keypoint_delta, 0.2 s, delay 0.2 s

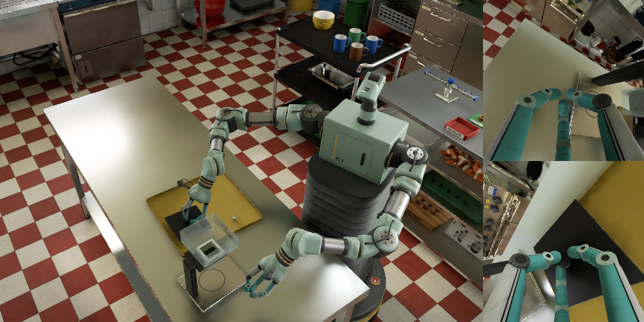R -208 1386 1218, -44 77 -47, 53 64 56, 18, tips 0 -13 142, 18 5 144, -18 5 144. L 36 1319 850, -65 70 -29, -75 -65 9, 11, tips 0 13 147, 12 -7 147, -11 -7 147. Base. Camera 1453, 0 66 75, 100 0 0

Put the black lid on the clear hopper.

R509394476511510505495491489t500500500i487497494m514497494 L500500500504503499497497500t500500500i500500500m500500500 B500500500
